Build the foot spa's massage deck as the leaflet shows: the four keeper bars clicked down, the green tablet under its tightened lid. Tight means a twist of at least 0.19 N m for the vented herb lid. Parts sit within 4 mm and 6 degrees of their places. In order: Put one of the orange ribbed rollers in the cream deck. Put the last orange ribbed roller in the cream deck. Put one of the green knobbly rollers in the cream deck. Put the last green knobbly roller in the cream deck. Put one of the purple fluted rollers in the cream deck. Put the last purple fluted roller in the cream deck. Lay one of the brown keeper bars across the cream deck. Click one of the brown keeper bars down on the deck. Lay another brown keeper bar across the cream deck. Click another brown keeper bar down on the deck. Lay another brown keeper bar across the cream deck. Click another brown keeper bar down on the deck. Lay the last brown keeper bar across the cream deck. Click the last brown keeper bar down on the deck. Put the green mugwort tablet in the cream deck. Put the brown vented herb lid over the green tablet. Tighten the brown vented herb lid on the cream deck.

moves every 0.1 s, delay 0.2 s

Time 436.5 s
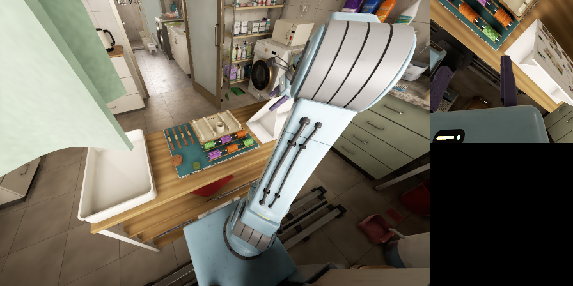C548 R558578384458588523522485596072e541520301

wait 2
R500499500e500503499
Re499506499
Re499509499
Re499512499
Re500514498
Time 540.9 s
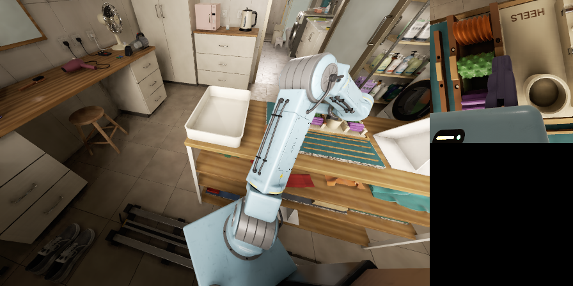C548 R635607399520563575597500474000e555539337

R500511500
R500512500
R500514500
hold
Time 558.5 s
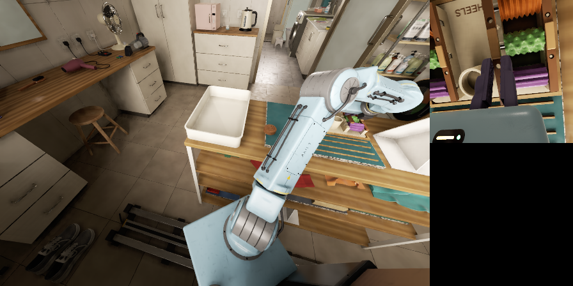C548 R658604387516579560597500474011e573547337

R500501499
hold
hold
R500502500
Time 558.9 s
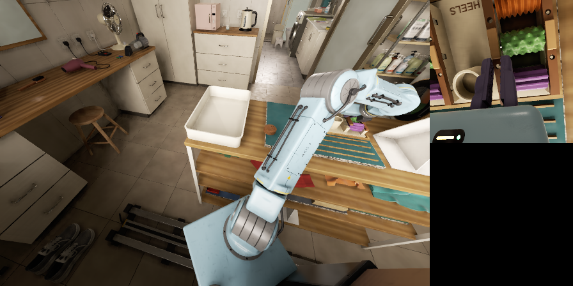C548 R659605387516579560597500474011e573547337

R500504500500501500500
R500505500
R500505500
R500505501
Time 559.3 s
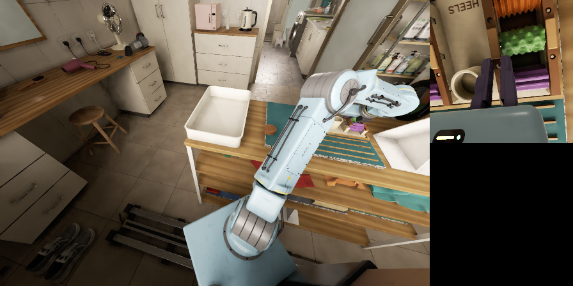C548 R659606387517579560596500473011e573547338

R500504501
R500504500
R500504500
R500503500
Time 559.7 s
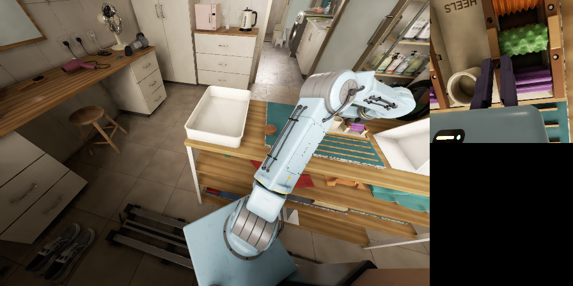C548 R659608387517579559596500473011e573548338

R500503500
R500500500500500500500
hold
hold
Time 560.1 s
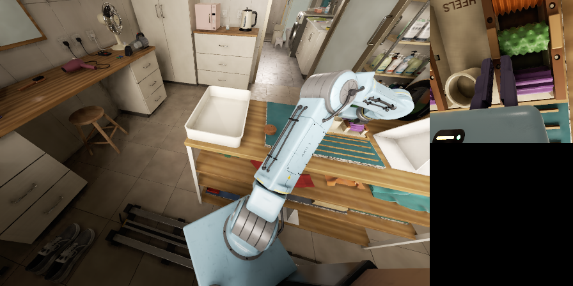C548 R659609387517578560596500473011e573548338

hold
hold
hold
R500500500500500500510
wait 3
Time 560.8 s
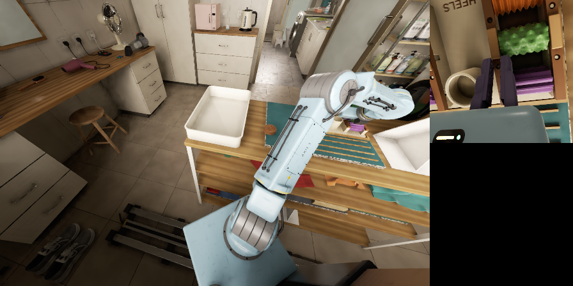C548 R659609387517578560596500473015e573548338

hold
R500498500
R501495500
R501492500
R501492502
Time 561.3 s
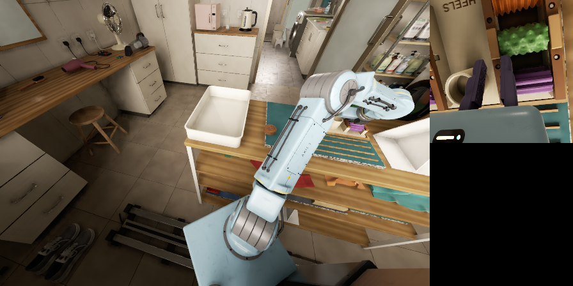C548 R659608387517578560596500473021e573548338

R499494506
R497497512499500500479
R496500513
R497502510
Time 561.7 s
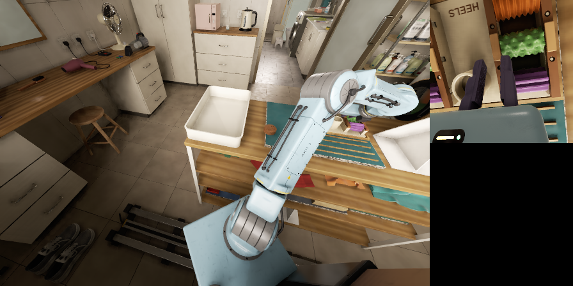C548 R659605389517578560596500473021e573548339

R499501504
hold
R500500500
hold
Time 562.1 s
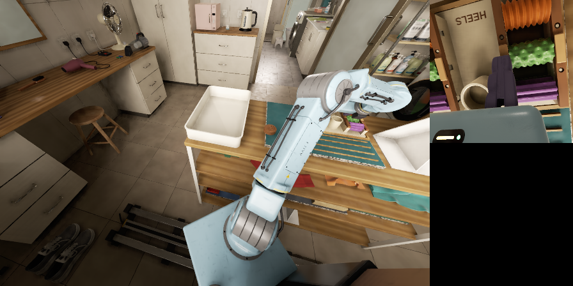C548 R658606392517579559596500473000e572549340

hold
R500502500
R500504500
R500505500
R500505500
R500507500
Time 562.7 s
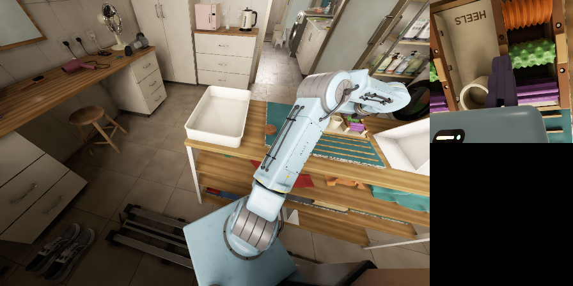C548 R658607392517579559596499473000e572549340

R500508500
R500510500
R500511500
R500512500
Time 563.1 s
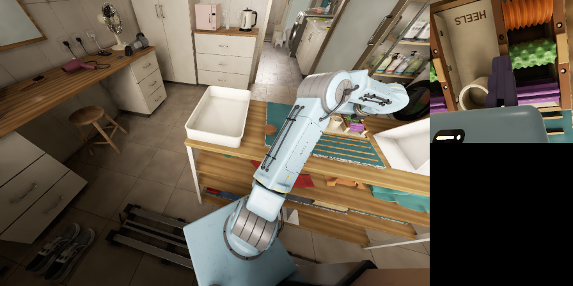C548 R658607393517578560596499473000e572549340

R500514500
R500515500
R501501501499500501500
hold
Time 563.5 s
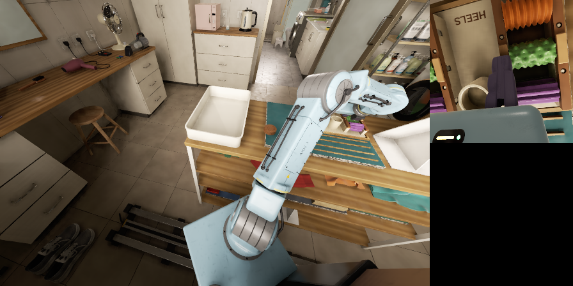C548 R658607393518577561596499473000e572549340

hold
hold
hold
hold
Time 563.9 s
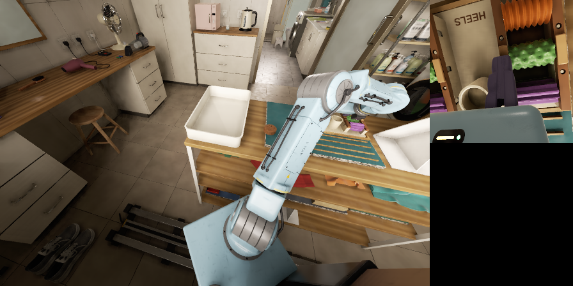C548 R658607393517578560596499473000e572549340

R497492498499499501500
R492484494499497501540
R478483486501493500540
R464491479503489501540
R456496475503487501540
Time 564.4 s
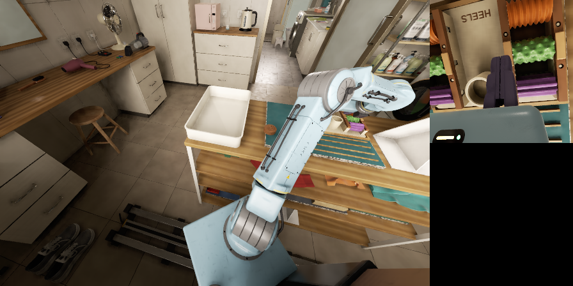C548 R651602388512578562598500481015e569544336

R453501474503487501528
R453503474503486500500
R453503473503486501500
R453503473502486501500
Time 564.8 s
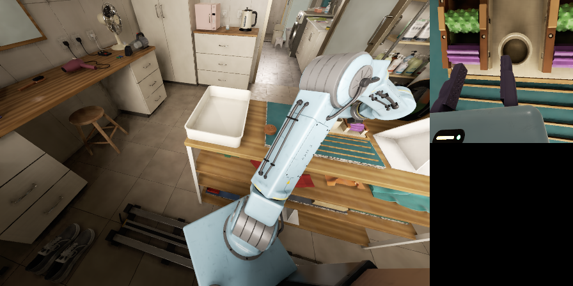C548 R634602378501575566600501498050e561532323

R453504473502486501500
R453504474503486501500
R453504473503486501500
R453503473503486501500
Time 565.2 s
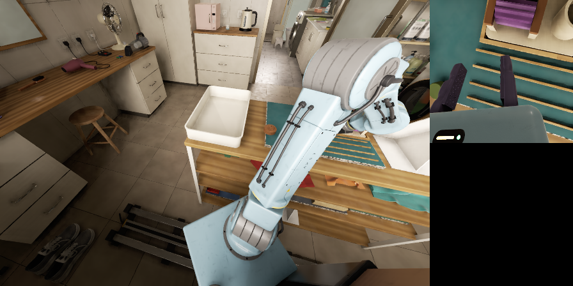C548 R613603367486572568598501518050e553524310

R454504474502486501500
R460506477502487501500
R467507481502490501500
R477508487501494500500
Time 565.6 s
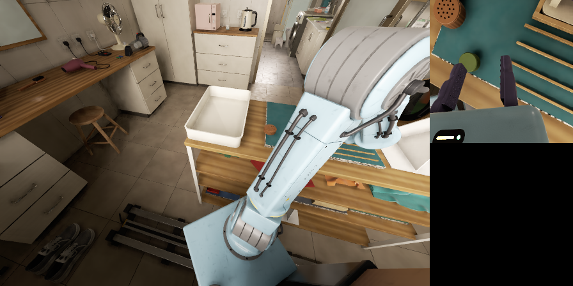C548 R594605356472569567593501538050e547520299

R486507492500497500500
R494505497
hold
hold
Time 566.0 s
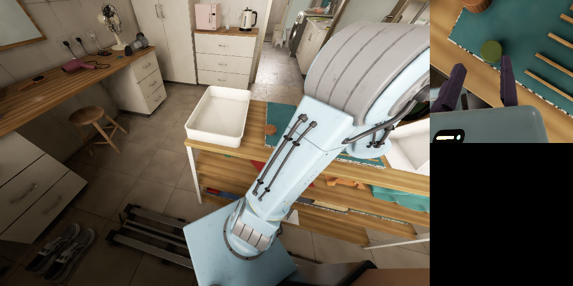C548 R587608352468568566590500543050e545519296

hold
R500505504501500500500
R499511509
R497514512
R495514512
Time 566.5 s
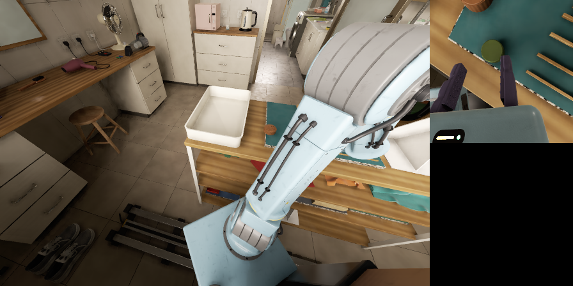C548 R587610354468568567590500543050e547520299

R495511509501500500500
R496507506
R498503503
hold
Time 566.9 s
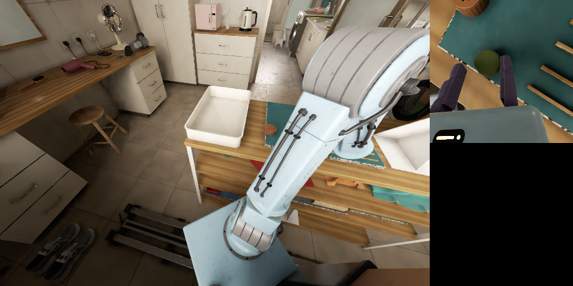C548 R585614358468567567590500543050e548521303

hold
R500500500500500500480
hold
hold
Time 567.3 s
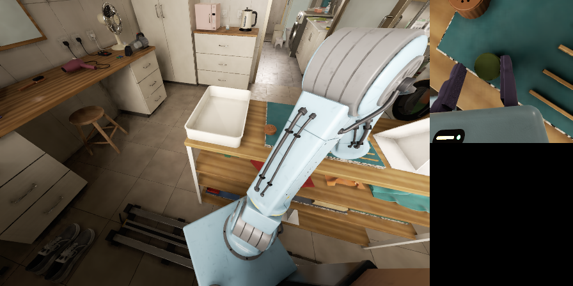C548 R585615358468567567590500543050e549521304

hold
R500500500500500500494
hold
hold
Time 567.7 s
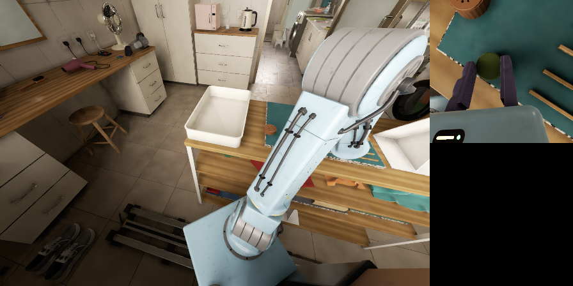C548 R585615358468567567590500543034e549521304

R504492502500501500500
R511483505
R525481511500504500500
R538483517500507500500
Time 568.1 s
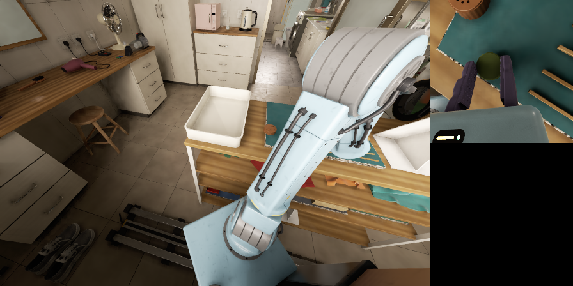C548 R587611359469567567591500542034e548521302

R545486520500507500500
R547487520500508500500
R548487521501508500500
R548487521501508500500
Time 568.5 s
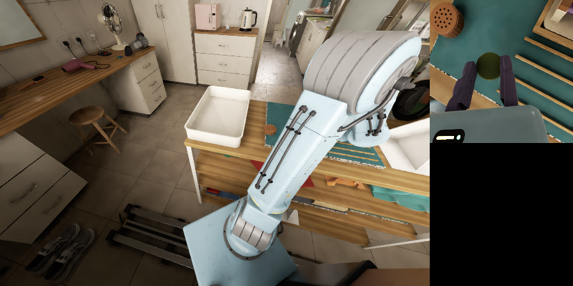C548 R605605367476567570595501532034e554524310

R548488521500508499500
R548488521500508499500
R548489521501508500500
R547491521501508500500
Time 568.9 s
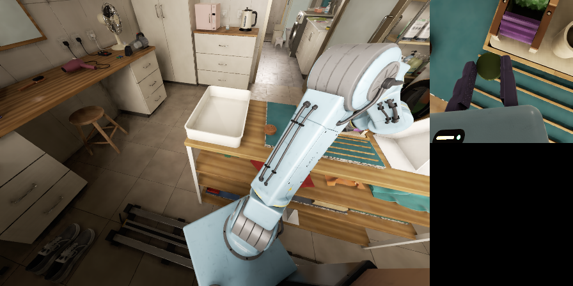C548 R624600375483568572597500523034e563531319

R542495518501507499500
R535501515501506499500
R523506510501504500500
R512509505500502500500
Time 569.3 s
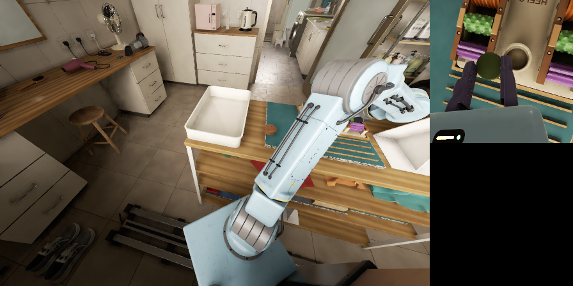C548 R643597383491567573599500512034e573540327

R505506501
hold
hold
hold
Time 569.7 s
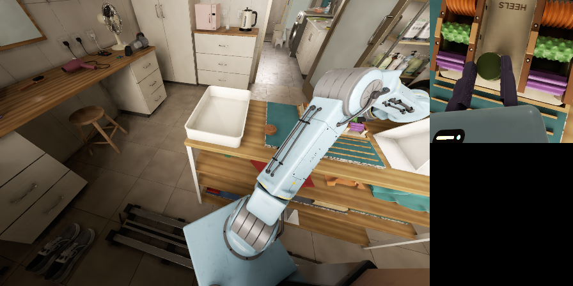C548 R648600385493567574600500509034e575542329

hold
R500502500
R499504500
R499506500
R500506500
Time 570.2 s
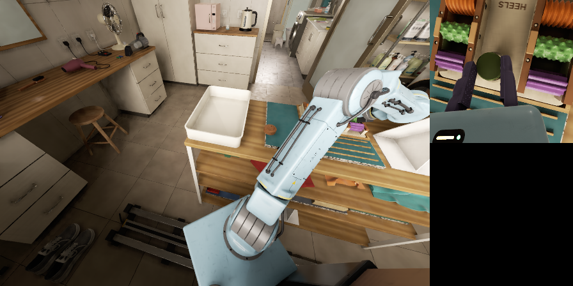C548 R648600385493567574600500509034e575542329

R501506500
R500505500
R500505500
R500505500
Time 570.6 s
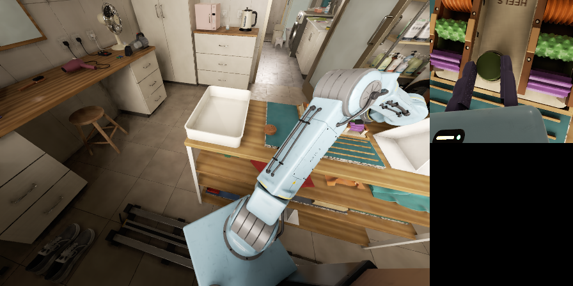C548 R648603385493567574600500509034e576543329

R500503500
R500501500500500500512
hold
hold
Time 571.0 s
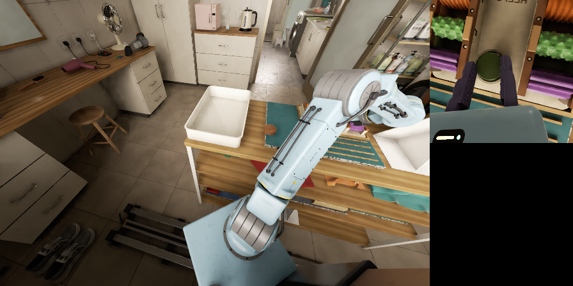C548 R648604385493567574600500509037e576543330

hold
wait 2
R497493500500499500500
R491487501499496500526
R475489500494486499500
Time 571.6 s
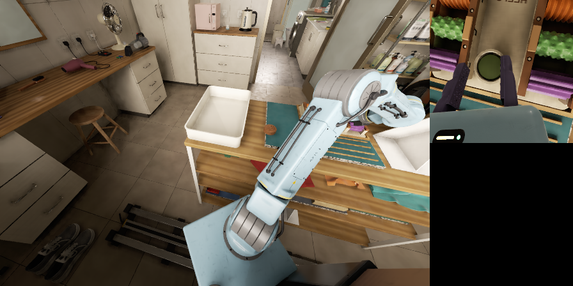C548 R648604385493567574600500510046e576543329

R461496499490475497500
R455499499489470496500
R454501498489469495500
R453502498489468493500
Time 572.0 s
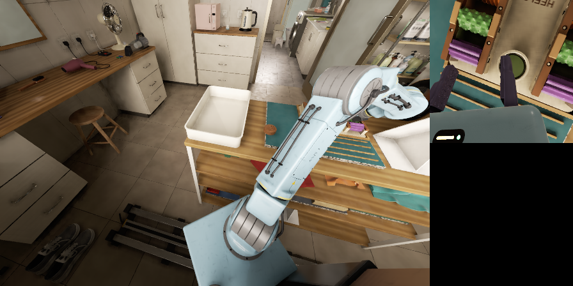C548 R635600385477574563594499535072e572540328

R455502498489468492500
R456503498490469492500
R456503498492469491500
R456502498493468489500
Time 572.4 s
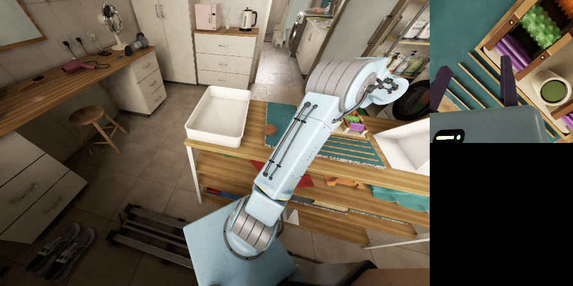C548 R615601384462586535567499574072e564536328

R457502498494468488500
R458502498496469488500
R458502499497469488500
R459502500499469488500
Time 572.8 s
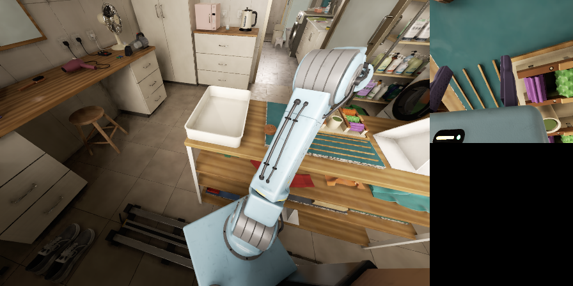C548 R597602383467594509526500597072e553531326

R459502500500469488500
R460502500502470488500
R460503502503470488500
R463504502504472489500
